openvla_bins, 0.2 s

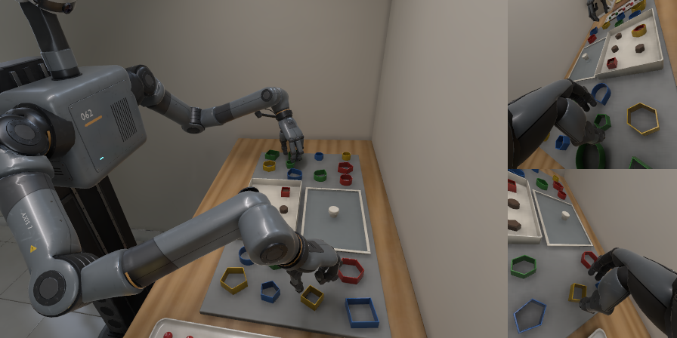R 122 230 598, 9 85 52, 88 -31 35, 47, tips 17 15 124, 26 79 125, 6 78 125, -13 40 66. L 138 -54 1094, 9 85 52, -45 -44 78, 47, tips 16 -14 124, 26 -78 125, 6 -79 125, -13 -40 67. Base. Camera 606, -9 -85 -53

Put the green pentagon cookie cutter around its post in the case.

128 128 128 128 128 128 124 128 128 128 128 128 128 128 128 128 128 128 128 128 129 129 128 128 127 125 128 128 128 128 128 128 128 128 128 128 128 128 128 128 128
